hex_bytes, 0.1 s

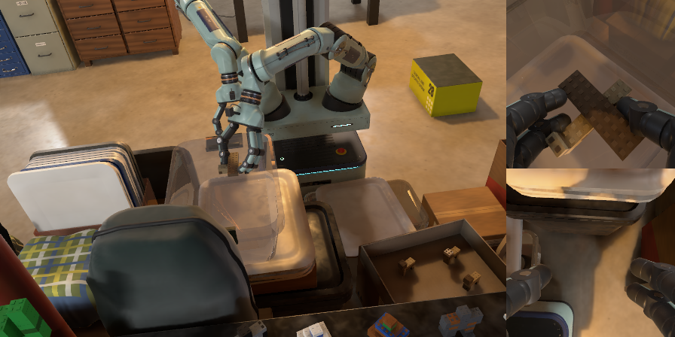R -154 849 1249, 3 93 -38, -100 0 -6, 85, tips 0 -55 177, 15 53 178, -15 53 178. L -137 752 948, -32 79 -53, -79 8 61, 52, tips 0 40 176, 15 -35 178, -15 -33 178. Camera 1456, -7 63 77, 99 11 0

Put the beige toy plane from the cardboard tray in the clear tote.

80080080080080080071C8008008008008008008008008007BE8098EB800800800C23800800800800800800800800800
